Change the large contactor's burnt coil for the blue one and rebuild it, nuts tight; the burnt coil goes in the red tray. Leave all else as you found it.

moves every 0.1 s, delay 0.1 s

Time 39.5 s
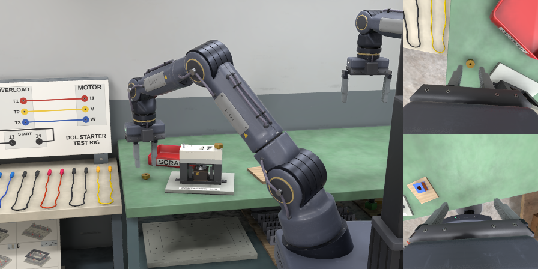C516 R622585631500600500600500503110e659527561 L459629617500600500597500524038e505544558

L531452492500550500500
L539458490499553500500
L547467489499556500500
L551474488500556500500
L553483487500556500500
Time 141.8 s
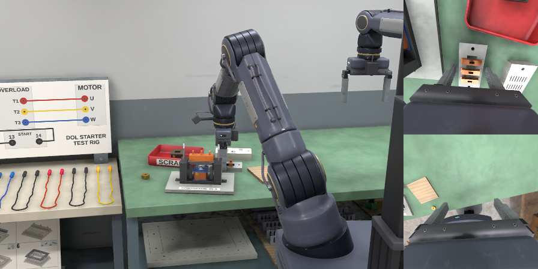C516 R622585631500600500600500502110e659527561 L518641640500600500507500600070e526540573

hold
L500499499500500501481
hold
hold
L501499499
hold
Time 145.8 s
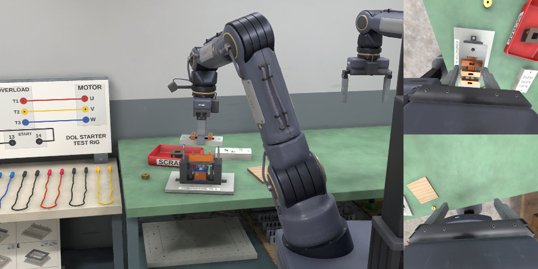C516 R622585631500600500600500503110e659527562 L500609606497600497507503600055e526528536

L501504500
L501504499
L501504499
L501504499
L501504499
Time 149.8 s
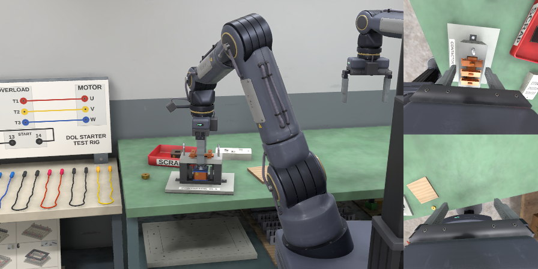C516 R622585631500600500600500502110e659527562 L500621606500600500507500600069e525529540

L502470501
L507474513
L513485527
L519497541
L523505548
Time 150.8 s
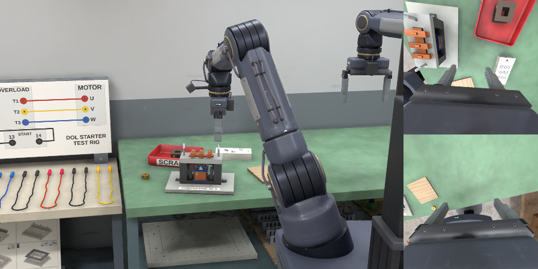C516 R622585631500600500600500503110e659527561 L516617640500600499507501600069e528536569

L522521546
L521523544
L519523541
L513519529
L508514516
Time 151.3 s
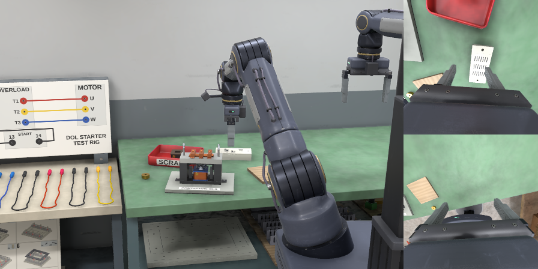C516 R622585631500600500600500502110e659527561 L527629664500600499508501600069e534550590

L503507506
hold
hold
hold
hold
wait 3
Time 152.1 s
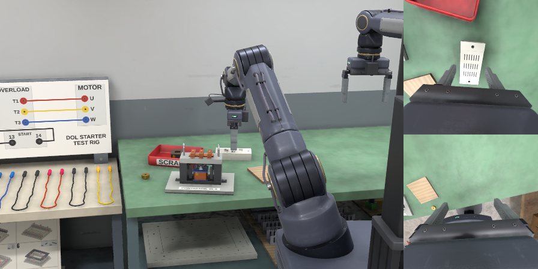C516 R622585631500600500600500502110e659527561 L528632667500600500508500600069e534551591

L500508499
L500517499
L500521499
L500517499
L500510499
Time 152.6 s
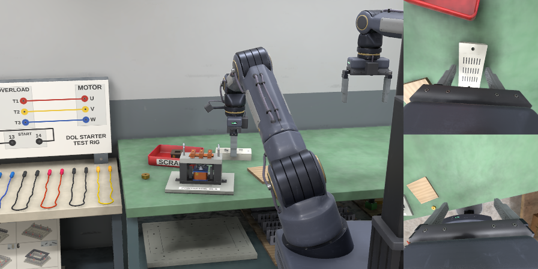C516 R622585631500600500600500502110e659527561 L528638667500600500508500600069e534553593

hold
hold
L501499499500500500481
hold
hold
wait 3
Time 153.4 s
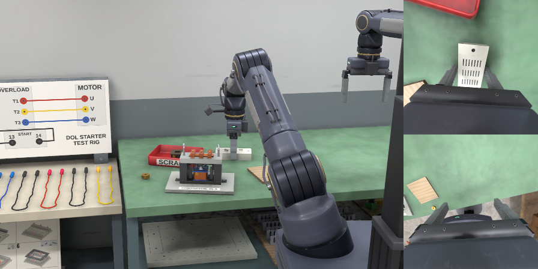C516 R622585631500600500600500503110e659527561 L528640667500600500507500600056e534554593

hold
hold
L500491499
L500482497
L496469489
L491460478
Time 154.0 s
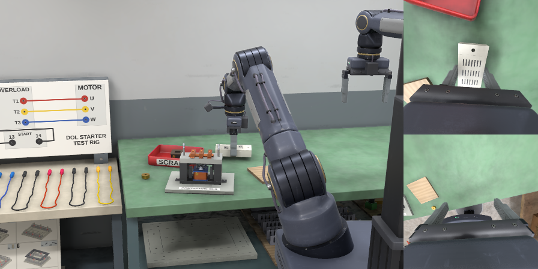C516 R622585631500600500600500502110e659527561 L527636666500600500508500600055e534552592

L485458467499500501500
L482461459
L481467455
L480470453499500501500
L479473451
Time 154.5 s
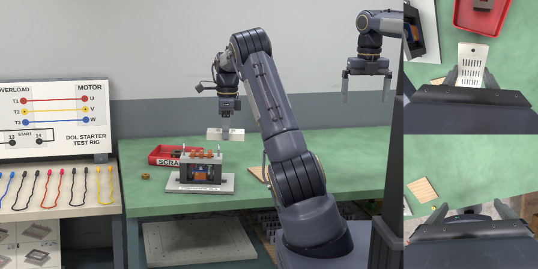C516 R622585631500600500600500503110e659527561 L518615644498600499507501600055e529536570

L479476450
L478479450
L478482449499500501500
L478485449
L478488449498500501500
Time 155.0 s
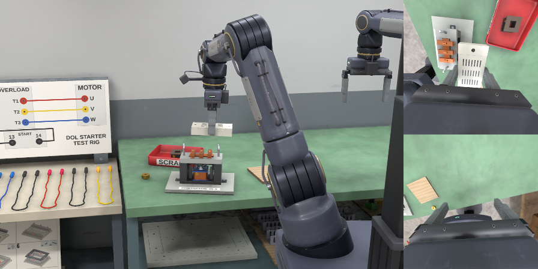C516 R622585631500600500600500503110e659527561 L507606621497600499508502600055e527530550

L483496460
L489503473499500501500
L495508487
L498508495
L500506499
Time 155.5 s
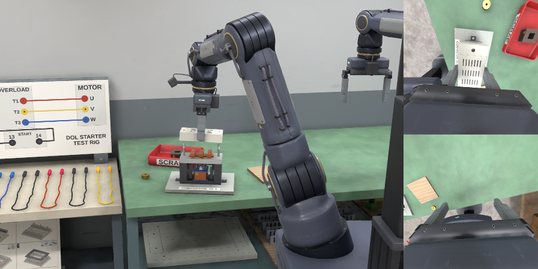C516 R622585631500600500600500502110e659527562 L500607606496600497508503600055e526528535

hold
hold
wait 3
L502499499
hold
hold
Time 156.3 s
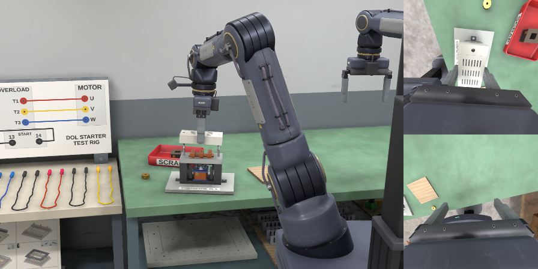C516 R622585631500600500600500503110e659527562 L500607606496600497508503600055e526528536

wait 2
L501500499
L501502499
L501503499
L501504499
L501504500
L501505500
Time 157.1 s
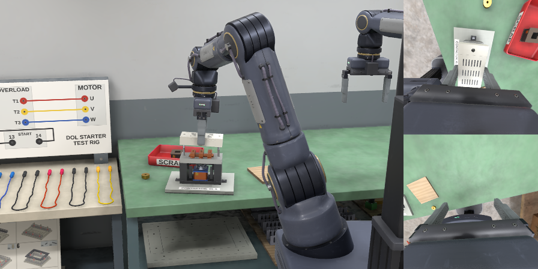C516 R622585631500600500600500503110e659527562 L501609606496600497508503600055e526528536

L501504499
L501504499
L501504499
L502505499
L502505499
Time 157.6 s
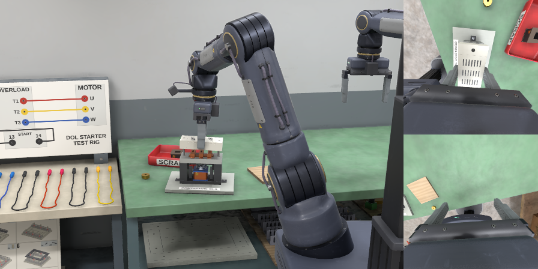C516 R622585631500600500600500503110e659527562 L500612606496600497508503600055e526528537

L502505499
L502497499
hold
hold
hold
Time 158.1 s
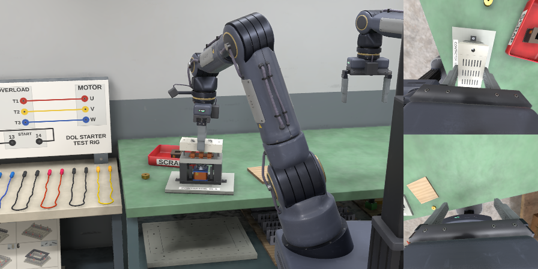C516 R622585631500600500600500503110e659527562 L500613606496600497508503600055e526528537

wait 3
L502498499
L502499499
L502501499
L502503499
L502505499500500499500
L502505499501500498500
L502505499502500498500
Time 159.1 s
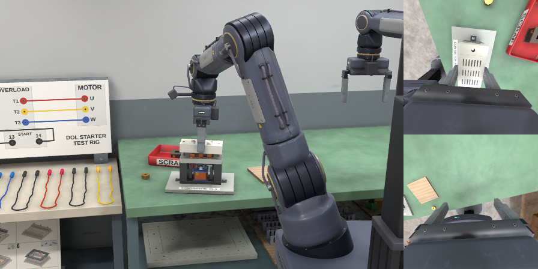C516 R622585631500600500600500503110e659527562 L500614606497600497508503600055e526528538

L502504499502500498500
L501504499502500498500
L501505499
L501505499
L501504499
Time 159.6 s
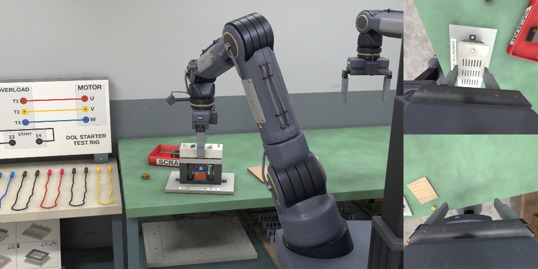C516 R622585631500600500600500502110e659527562 L500617606500600500508500600055e526528538

hold
L501499499
hold
hold
hold
hold
hold
L501499499500500500514
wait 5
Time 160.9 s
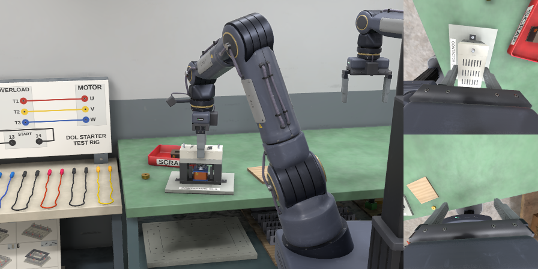C516 R622585631500600500600500503110e659527562 L501618606500600500508500600067e525528538

hold
hold
L501492499
L501485499500500500469
L501483499
L501486499500499500500
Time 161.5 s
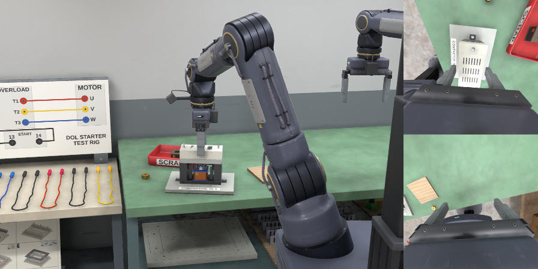C516 R622585631500600500600500503110e659527562 L501614606500600500507500600069e526528537

L503480499500495500500
L508474498500491500500
L520475496500486500500
L531483495500483500500
L543496494500482500500
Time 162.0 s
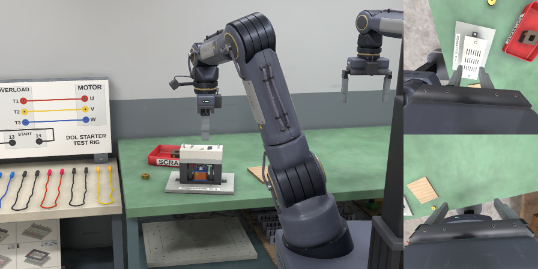C516 R622585631500600500600500502110e659527562 L504605605500600500495500600038e526528532

L551507493500482500500
L554516493500483500500
L554521493500484500500
L553525493500484499500
L551527493500485499500
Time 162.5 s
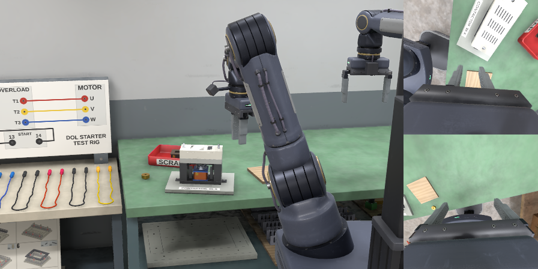C516 R622585631500600500600500502110e659527562 L532610602499600500462500593038e526528528

L549530493500485500500
L548532493500484500500
L544533494501483499500
L540533494501482499500
L528527496500483499500
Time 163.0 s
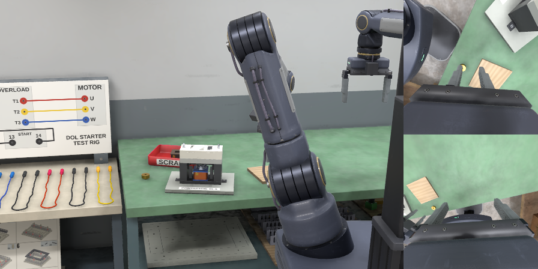C516 R622585631500600500600500502110e659527562 L557627599500600500438500578038e529527541

L516520497500485500500
L506510499
L501503499500497500500
hold
hold
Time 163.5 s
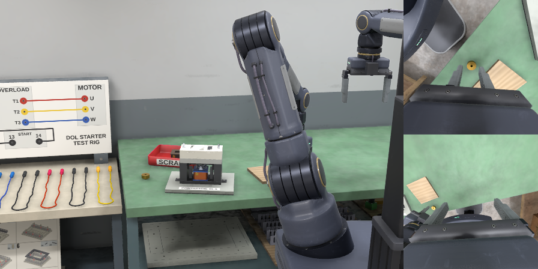C516 R622585631500600500600500503110e659527562 L563634599499600500425500566038e531528546

hold
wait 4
L499506499
L499513499
L500516499
L501513499
